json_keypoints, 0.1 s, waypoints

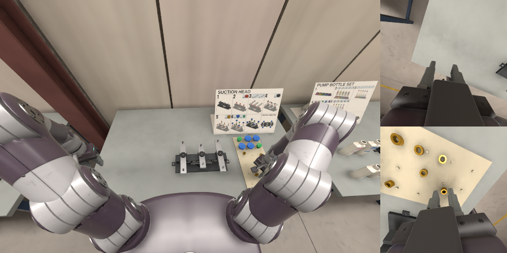R 273 -386 41, -1 0 -100, -85 -53 0, 24. L 297 413 189, -1 0 -100, 30 -96 0, 40. Base. Camera 17 -4 783, 63 -3 -78, -5 -100 0
{"right": {"points": [274.0, -386.7, 160.9, 291.8, -374.8, 40.8, 254.3, -398.0, 41.0]}, "left": {"points": [297.8, 413.6, 309.3, 306.0, 384.5, 189.3, 288.2, 442.2, 189.3]}, "base": [0.0, 0.0, 0.000]}

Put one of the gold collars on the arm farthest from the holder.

{"right": {"points": [273.9, -386.7, 154.8, 292.0, -375.1, 34.7, 254.2, -397.9, 34.9]}, "left": {"points": [298.4, 413.7, 309.3, 305.9, 384.4, 189.3, 288.4, 442.2, 189.3]}, "base": [-0.6, -0.5, 0.000]}
